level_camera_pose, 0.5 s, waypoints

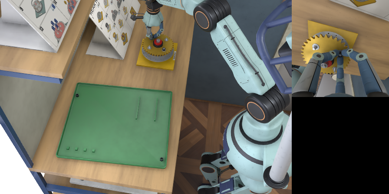R 43 1161 1223, 0 100 0, 43 0 90, 8, tips 0 -12 147, 11 6 146, -11 6 147. Base. Camera 1255, 1 81 59, 100 -1 0
R511790556500600500543500590008t500500500i500500500m500500500 B500500500

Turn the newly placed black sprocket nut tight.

R511790556500600500600500505000t500508496i489494494m511494494
